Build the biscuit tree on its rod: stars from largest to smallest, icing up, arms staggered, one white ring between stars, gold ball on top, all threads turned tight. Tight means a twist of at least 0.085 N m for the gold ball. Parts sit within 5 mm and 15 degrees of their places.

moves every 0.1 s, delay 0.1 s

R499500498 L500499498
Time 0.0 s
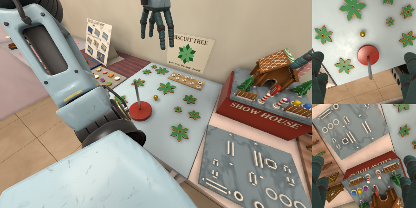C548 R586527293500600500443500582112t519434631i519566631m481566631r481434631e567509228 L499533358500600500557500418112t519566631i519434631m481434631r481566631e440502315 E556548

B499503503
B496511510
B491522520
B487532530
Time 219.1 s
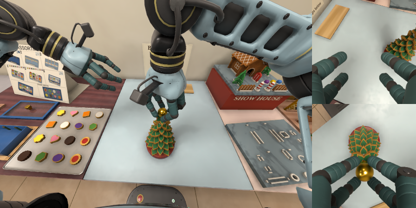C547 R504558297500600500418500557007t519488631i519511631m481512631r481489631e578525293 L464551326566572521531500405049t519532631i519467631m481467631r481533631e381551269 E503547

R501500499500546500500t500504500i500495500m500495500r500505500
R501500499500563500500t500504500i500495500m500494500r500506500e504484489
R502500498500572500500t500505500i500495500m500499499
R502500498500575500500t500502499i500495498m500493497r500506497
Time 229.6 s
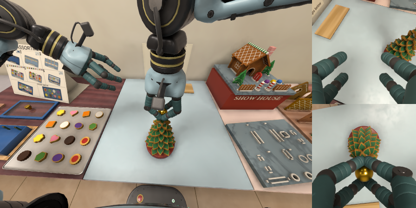C547 R504558297500600500402500519000t519495630i519506630m481506631r481495630e570491259 L464550326566572521531500405049t519532631i519467631m481467631r481533631e381551269 E503547

Ri500483491m500484491r500516491
R501500498500497500500t499504497i500490494m500490494r500510494
R501500498500495500500t499495500i500502499m500502499r500497499
R501500498500495500500t499488501i500511501m500510501r500488501
Rt500488502i500512501m500512501r500487501
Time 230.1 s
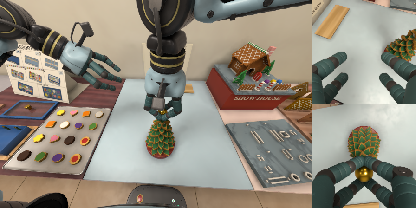C547 R504559297500600500401500515002t519490630i519508630m481508630r481492629e570492259 L464550326566572521531500405049t519532631i519467631m481467631r481533631e381551269 E503547

R501499498500498500500t500490501i500513501m500512501r500487501
R501499498500495500500t500497501i500507501r500493501
R501499499500477500500i500502500m500502500r500498500
R501500499500455500500t500501500i500499500m500499500r500501500
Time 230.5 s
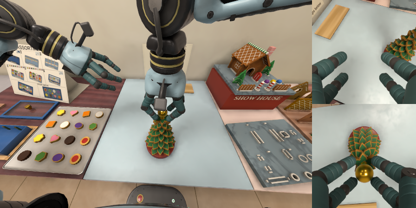C547 R504558297500600500401500512022t519481631i519519631m481519631r481481631e571492260 L464550326566572521531500405049t519532631i519467631m481467631r481533631e381551269 E503547

R501500499500437500500
R501500499500428500500
R501499499500425500500
R501499499500424500500
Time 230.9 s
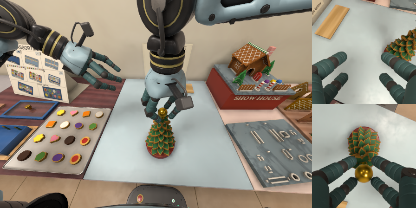C547 R504559297500600500413500450020t518482631i519518631m481518631r481482631e575497268 L464550326566572521531500405049t519532631i519467631m481467631r481533631e381551269 E503547

R501499499500424501500
R501500499500424501500e509520524
R502500500500424500500
R501500499500423500500
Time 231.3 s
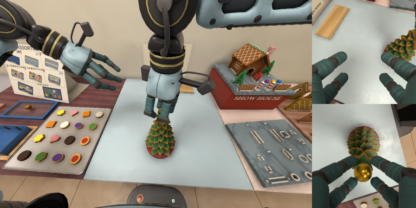C547 R504559297500600499487499401020t518482631i519518631m481518631r481482631e578504276 L464550326566572521531500405049t519532631i519467631m481467631r481533631e381551269 E503547

R501500499500423500500
R501499499500423500500
R501499499500424501500e503520517
R501499499500424501500
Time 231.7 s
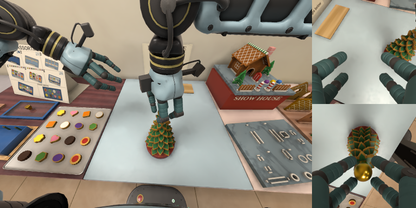C547 R504559297500600499564499423020t518482631i519518631m481518631r481482631e579511283 L464551326566572521531500405049t519532631i519467631m481467631r481533631e381551269 E503547

R501500499500424501500
R501500499501423500500
R501500499501423500500
R501500499501423500500e498520514
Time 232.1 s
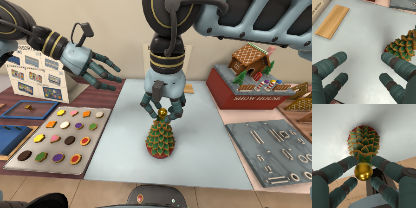C547 R504559297500600500599500485020t518482631i519518631m481518631r481482631e579517288 L464551326566572521531500405049t519532631i519467631m481467631r481533631e381551269 E503547

R501499499500423500500
R501499499500423500500e498516510
R501499499500423500500e499510506
R501500499500423500500e499507504
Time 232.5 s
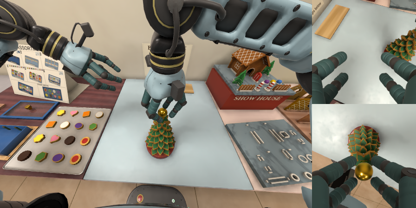C547 R504558297500600500571500570020t518482631i519518631m481518631r481482631e578522291 L464551326566572521531500405049t519532631i519467631m481467631r481533631e381551269 E503547

R501500499500423500500e500502501
R501500499500424500500e501500500
R501499499500424500500e501500500
R501499499500423500500e500500500
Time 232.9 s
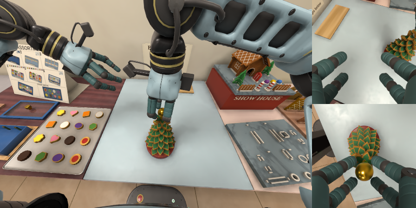C547 R504559297500600500498500600020t518482631i519518631m481518631r481482631e578523291 L464550326566572521531500405049t519532631i519467631m481467631r481533631e381551269 E503547

R501500499500423500500e500502501
R501500499500427500500t500505500i500495500m500496500r500504500
R501500499500449500500
R501499498500473500500t500505500i500495500m500495500r500504500
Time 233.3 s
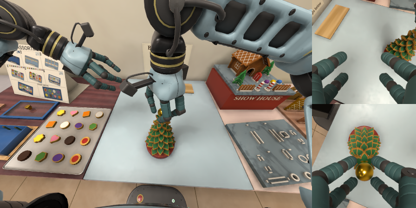C547 R504558297500600500429500571013t518486631i519515631m481516631r481484631e578524292 L464550326566572521531500405049t519532631i519467631m481467631r481533631e381551269 E503547

R501500499500491500500t500505500i500495500m500495500r500504500
R501499499500501500500t500505500i500495500m500496500r500504500
R501499499500513500500t500505500i500495500m500495500r500504500
R501499499500526500500t500505500i500495500m500495500r500504500
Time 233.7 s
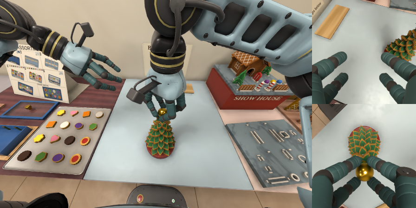C547 R504558297500600500426500567003t518491631i519510631m481511631r481489631e578524292 L464550326566572521531500405049t519532631i519467631m481467631r481533631e381551269 E503547

R501500499500535500500t500505500i500495500m500495500r500504500e503489493
R502500499500541500500t500501500i500495500m500500499r500504501
R502500498500551500500t500500499m500501499r500505500
R501501499500560500500t500503499i500496498m500497499r500502499
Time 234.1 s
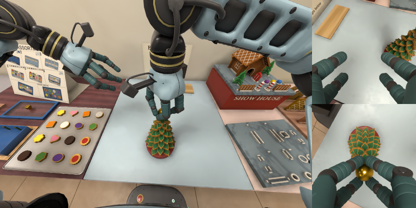C547 R504558297500600500459500591000t519492632i519508632m481511631r481492632e579521290 L464550326566572521531500405049t519532631i519467631m481467631r481533631e381551269 E503547

R502501499500568500500t500509497i500490495m500488496r500508496e503483488
R502501499500571500500t500513494i500483491m500481492r500514492
R502501499500572500500t500514493i500480489m500479490r500518490
R502501498500573500500t500514493i500480489e501480484
